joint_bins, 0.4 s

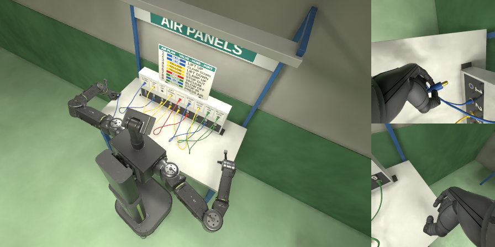R joints 86 104 -82 127 88 -65 84, 394 -373 1052, 9 62 -78, 65 -63 -42, 14, tips 14 21 91, 14 58 91, 6 37 63, -8 34 56, -17 33 50. L joints 90 108 -108 83 128 -54 90, 369 597 964, 74 -60 -30, 9 -36 93, 3, tips 14 -28 90, 16 -48 92, 6 -37 53, -8 -36 46, -19 -35 43. Torso joints 741. Base. Camera -244 -444 2212, 50 30 -81, 63 -77 10

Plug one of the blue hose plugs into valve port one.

128 128 128 128 128 128 128 45 128 128 128 128 128 128 128 128 128 128 128 128 128 128 128 121 79 92 88 174 142 87 0 128 128 128 128 128 128 128 128 128 128 128 128 128 128 128 128 128 128 128
